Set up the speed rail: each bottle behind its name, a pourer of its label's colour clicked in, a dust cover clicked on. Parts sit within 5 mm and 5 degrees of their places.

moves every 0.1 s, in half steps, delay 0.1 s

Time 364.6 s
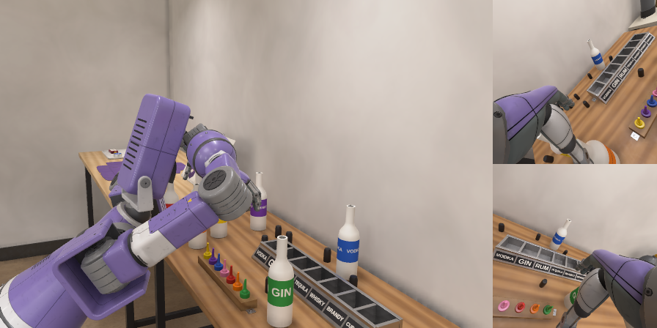C513 R496602558500600500600500510096t515488623i521606624m504606625r487607622e492572486 L462606655500600500400500490096t515512623i521394624m504394625r487393622e391614654

hold
R500496500 L500496500
R498486499e499492502 L498486499e511498504
R497474501e497480501 L497474501e516490508
R497462501e495468501 L498464499e516478508
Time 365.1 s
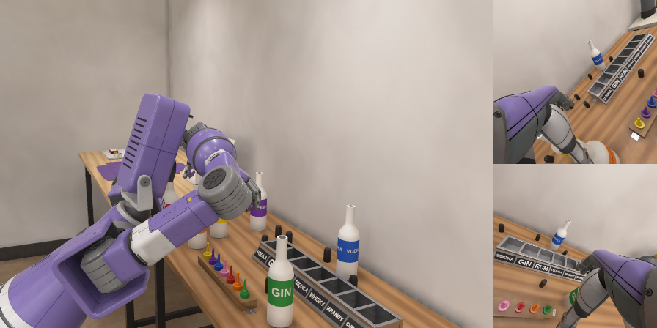C513 R496599558500600500600500510096t515488623i521606624m504606625r487607622e492570486 L461603655500600500400500491096t515512623i521394624m504394625r487393622e394614654

R498454499e493462500 L498454499e518468506
R500448500501500498500e491460499 L500448500500500500500e519462507
R500452500e491460499 L500452500e516464505
R500460500e493462500 L500458500e508466502
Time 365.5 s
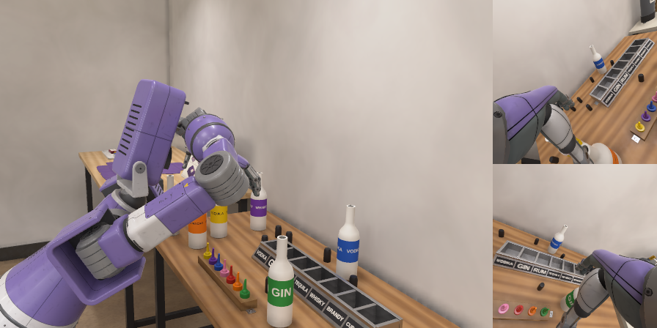C513 R495590558501600500600499510096t515488623i521606624m504606625r487607622e490563486 L461594655500600500400500490096t515512623i521394624m504394625r487393622e397608656

R500460500e494462499 L500460500e503464502
R500458500e494460499 L502458501e503462502
R500456500e494458499 L502456501e503460502
R503454499e491456499 L500454500e503458502
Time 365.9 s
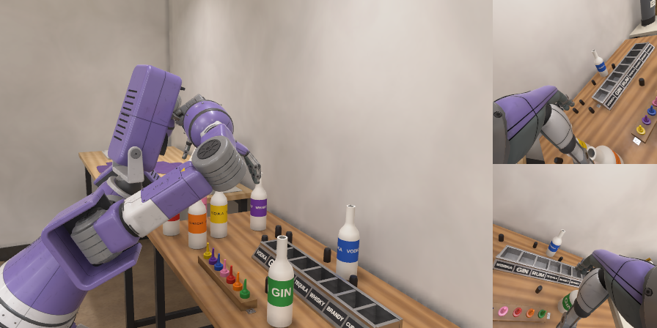C513 R495580558501600500600499510096t515488623i521606624m504606625r487607622e488553485 L461584655500600500400500490096t515512623i521394624m504394625r487393622e399598656

R503458499e493460500 L500458500e502460501
R500460500e494462499 L500460500e502462501
R500460500e493460500 L500460500e503462502
R500460500e493462500 L500460500e504464500
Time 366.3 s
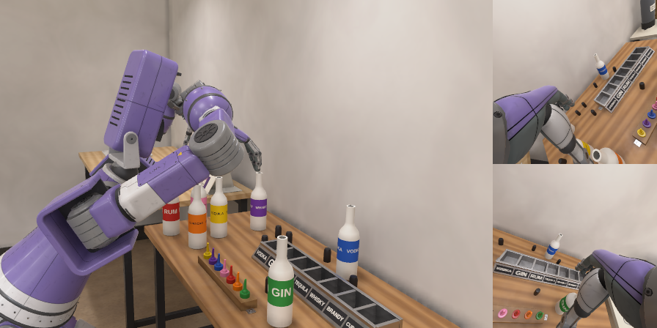C513 R496572558501600500600499510096t515488623i521606624m504606625r487607622e487546485 L461576655500600500400500490096t515512623i521394624m504394625r487393622e399591656

R500462500e495464501 L500462500e504464500
R500460500e495462501 L503458499e504462500
R500458500e496460500 L503458499e504460500
R503462499e496460500 L500460500e502462501
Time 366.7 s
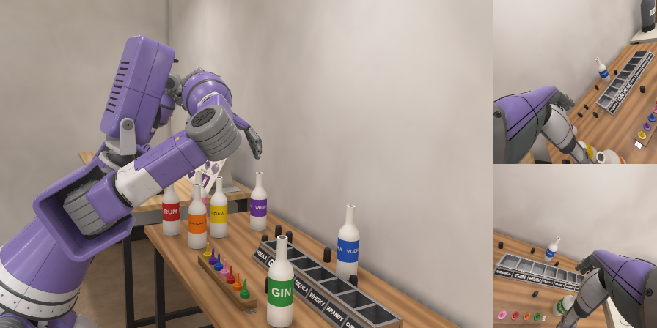C513 R496562558501600500600499510096t515488623i521606624m504606625r487607622e486536485 L462566655500600500400500490096t515512623i521394624m504394625r487393622e400581657

R503466499499500502500e497462498 L500466500e498466499
R502476501e498472499 L502476501e500474500
L502490501e500490500
Le507498500
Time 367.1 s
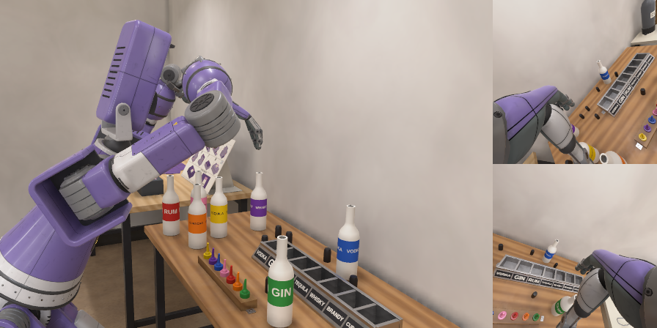C513 R496557558500600500600500509096t515488623i521606624m504606625r487607622e485531485 L462561655500600500400500490096t515512623i521394624m504394625r487393622e400576657

hold
hold
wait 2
B500501501
B500504503
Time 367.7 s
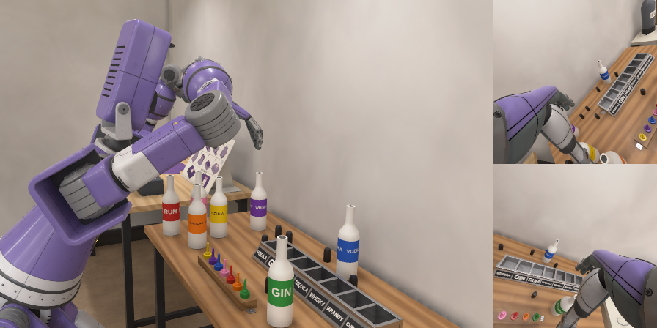C513 R496557558500600500600500510096t515488623i521606624m504606625r487607622e485531485 L462561655500600500400500490096t515512623i521394624m504394625r487393622e401576657

L500500500 B501508505
B502513508
R501500503 B502517511
B502520513
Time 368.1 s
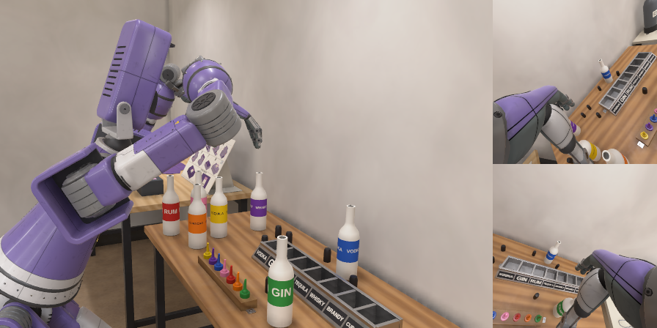C513 R496557563500600500599500511096t515488623i521606624m504606625r487607622e486531489 L460561658500600500401500489096t515512623i521394624m504394625r487393622e399576660

B502523515
B503527517
B503530519
B504533521
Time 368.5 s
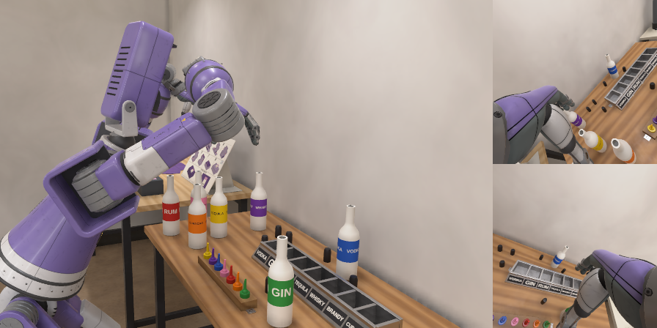C513 R494557579500600500599500516096t515488623i521606624m504606625r487607622e488531507 L454561673500600500401500484096t515512623i521394624m504394625r487393622e392576673

B504535523
B504536524
B503537524
B503539525
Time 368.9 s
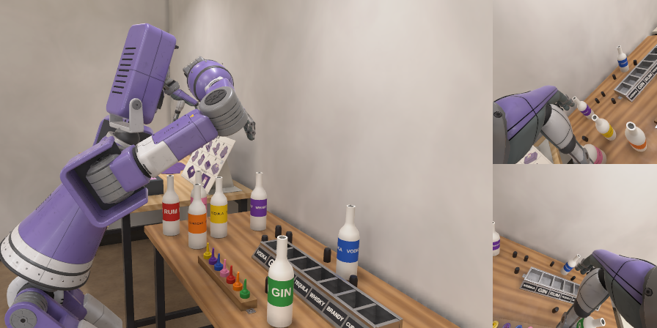C513 R490557601500600500597500523096t515488623i521606624m504606625r487607622e489531529 L444561692500600500403500477096t515512623i521394624m504394625r487393622e382576687

B504539526
B504540526
B504539525
B504540525
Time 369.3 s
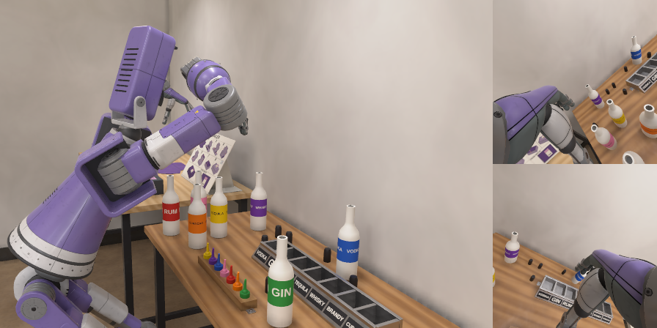C513 R485557621500600500596500529096t515488623i521606624m504606625r487607622e489531547 L433561709500600500404500471096t515512623i521394624m504394625r487393622e373576699

B504539525
B503537524
B503535523
B503532522
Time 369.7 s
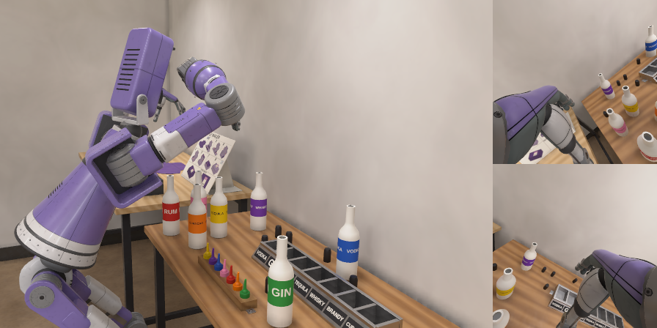C513 R477557646500600500593500536096t515488623i521606624m504606625r487607622e486531575 L418561730500600500407500464096t515512623i521394624m504394625r487393622e357576716

B503530520
B503528518
B503524515
B503520513
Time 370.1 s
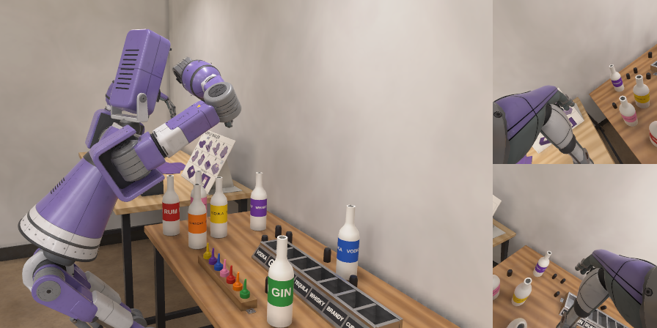C513 R471557661500600500591500541096t515488623i521606624m504606625r487607622e485531588 L407561742500600500409500459096t515512623i521394624m504394625r487393622e349576724

B502517511
B501513509
B501509506
B501505503
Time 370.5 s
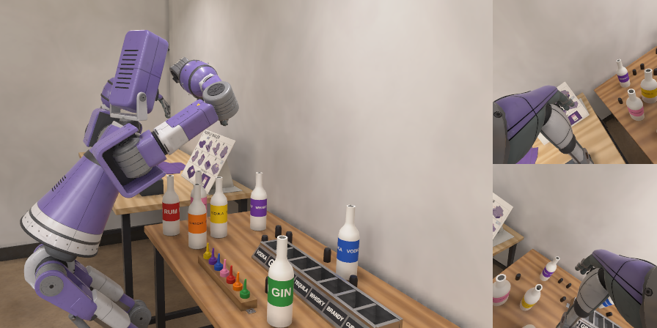C513 R466557672500600500590500544096t515488623i521606624m504606625r487607622e482531600 L400561750500600500410500456096t515512623i521394624m504394625r487393622e342576730

hold
hold
hold
hold
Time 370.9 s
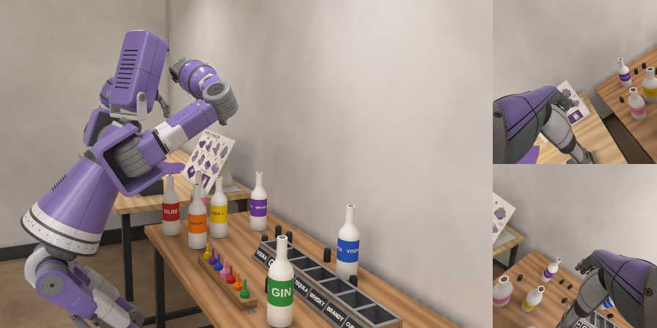C513 R466557673500600500589500545096t515488623i521606624m504606625r487607622e482531601 L399561751500600500411500455096t515512623i521394624m504394625r487393622e342576731

hold
E499501
E486515
E464537
E446555
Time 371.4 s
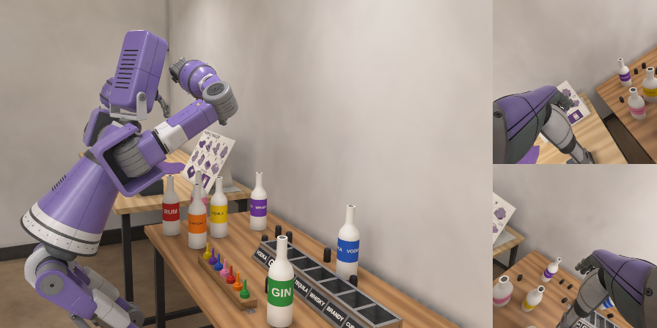C513 R466557673500600500589500545096t515488623i521606624m504606625r487607622e482531601 L399561751500600500411500455096t515512623i521394624m504394625r487393622e342576731

E446554
hold
hold
hold
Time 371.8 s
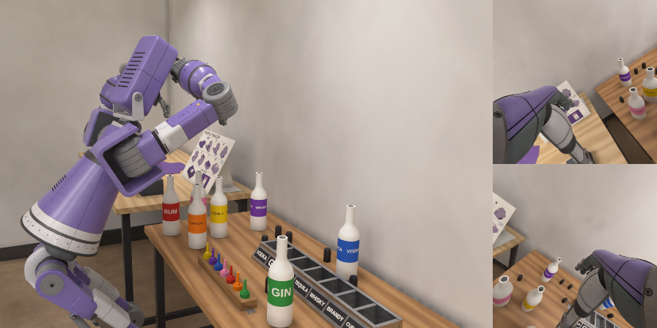C513 R466557673500600500589500545096t515488623i521606624m504606625r487607622e482531601 L399561751500600500411500455096t515512623i521394624m504394625r487393622e342576731

hold
hold
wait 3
Li501500500r500505501
Lm501500500r500528499
